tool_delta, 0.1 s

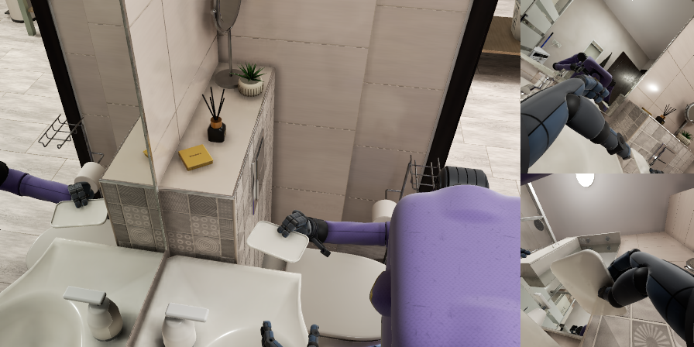R 68 1026 910, -76 -14 -63, 11 -99 9, 0, tips 17 33 105, 26 47 106, 7 47 106. L 65 908 550, -15 0 99, 96 24 15, 83, tips 17 11 104, 26 -92 107, 7 -92 107. Camera 1985, 0 67 75, 100 0 0

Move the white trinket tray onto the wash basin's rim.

R505476529500517502500t503525487i500482489m500490495 L500500500
